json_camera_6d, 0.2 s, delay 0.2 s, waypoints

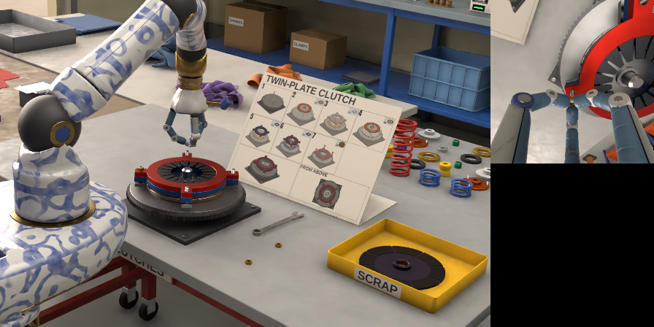R -144 -47 1948, -6 93 37, -61 26 -75, 8, tips 0 -12 132, 10 5 132, -10 6 132. Base. Camera 822, 6 -93 -37
{"arm": {"position": [-0.144, -0.047, 1.948], "rotation": [0.792, 0.273, -0.546, -0.608, 0.258, -0.751], "gripper": 0.008, "thumb": [0.000, -0.012, 0.132], "index": [0.010, 0.005, 0.132], "middle": [-0.010, 0.006, 0.132]}, "base": [0.000, 0.000, 0.000]}

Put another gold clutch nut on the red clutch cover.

{"arm": {"position": [-0.144, -0.042, 1.949], "rotation": [0.784, 0.283, -0.553, -0.617, 0.250, -0.746], "gripper": 0.000, "thumb": [0.000, -0.007, 0.128], "index": [0.002, 0.001, 0.127], "middle": [-0.003, 0.002, 0.127]}, "base": [0.000, 0.000, 0.000]}
